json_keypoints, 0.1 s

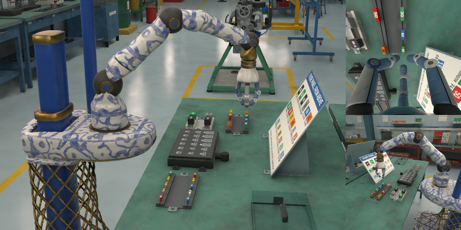R 578 200 124, 0 1 -100, 86 -51 0, 18, tips 0 -18 147, 15 9 147, -15 9 146. Base. Camera 630 -1707 705, -18 93 -32, 98 18 -1
{"arm": {"points": [577.1, 198.2, 244.2, 561.1, 209.4, 124.2, 594.2, 189.9, 124.2], "thumb": [0.0, -17.6, 146.7], "index": [14.7, 8.9, 146.8], "middle": [-14.6, 8.6, 146.3]}, "base": [0.0, 0.0, 0.000]}

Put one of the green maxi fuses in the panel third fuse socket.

{"arm": {"points": [577.1, 196.1, 237.4, 560.7, 207.4, 117.5, 594.5, 187.6, 117.4], "thumb": [0.0, -18.1, 146.2], "index": [15.1, 8.6, 147.3], "middle": [-14.6, 8.9, 146.3]}, "base": [0.1, -0.1, 0.000]}
